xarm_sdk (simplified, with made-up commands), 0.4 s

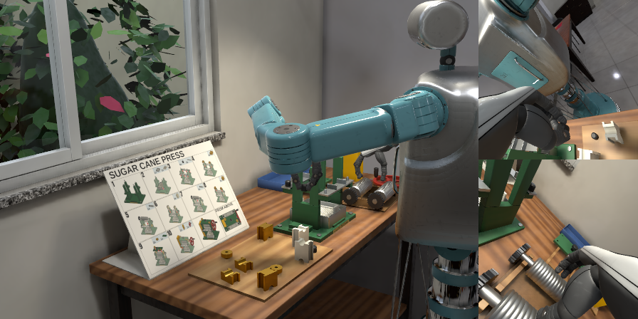R 373 -276 93, -1 0 -100, 100 8 -1, 66, tips 15 6 124, 21 87 125, 4 88 125. L 349 231 203, 3 -3 -100, 84 54 1, 9, tips 14 -36 124, 21 -59 126, 5 -60 125. Base. Camera -343 1433 647, 58 -77 -26, -80 -60 -2
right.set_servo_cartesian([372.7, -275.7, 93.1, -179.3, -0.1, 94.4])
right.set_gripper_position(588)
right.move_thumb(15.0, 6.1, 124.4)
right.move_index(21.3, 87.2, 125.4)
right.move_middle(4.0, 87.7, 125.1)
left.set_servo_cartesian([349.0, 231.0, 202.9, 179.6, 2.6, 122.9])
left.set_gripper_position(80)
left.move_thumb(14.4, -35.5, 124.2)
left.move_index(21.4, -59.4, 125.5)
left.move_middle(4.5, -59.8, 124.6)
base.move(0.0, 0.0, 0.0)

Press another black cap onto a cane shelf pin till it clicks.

right.set_servo_cartesian([372.6, -275.6, 93.3, -179.3, -0.1, 94.4])
right.set_gripper_position(587)
right.move_thumb(15.4, 5.7, 124.4)
right.move_index(20.6, 87.5, 125.1)
right.move_middle(4.1, 87.8, 125.1)
left.set_servo_cartesian([346.6, 129.3, 227.1, 180.1, 2.7, 140.6])
left.set_gripper_position(0)
left.move_thumb(16.4, -50.4, 119.2)
left.move_index(20.4, -48.7, 121.7)
left.move_middle(4.9, -55.0, 122.8)
